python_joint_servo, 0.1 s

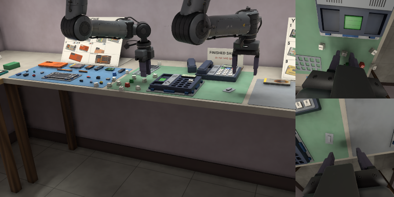R joints -22 -12 25 116 -33 -92 5, 272 -310 101, 0 0 -100, 0 -100 0, 71. L joints -13 8 -12 100 -46 -83 -37, 305 157 44, 0 0 -100, -99 11 0, 30. Torso joints 576. Base. Camera -986 -480 494, 83 41 -38, 42 -91 -6
right.servo_j([-0.381, -0.215, 0.437, 2.031, -0.583, -1.599, 0.094])
right.gripper.move(0.071)
left.servo_j([-0.231, 0.136, -0.212, 1.742, -0.797, -1.450, -0.647])
left.gripper.move(0.030)
torso.move(0.576)
base.move(0.000, 0.000, 0.000)

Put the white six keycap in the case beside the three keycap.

right.servo_j([-0.382, -0.214, 0.437, 2.031, -0.583, -1.599, 0.094])
left.servo_j([-0.222, 0.145, -0.189, 1.730, -0.867, -1.436, -0.721])
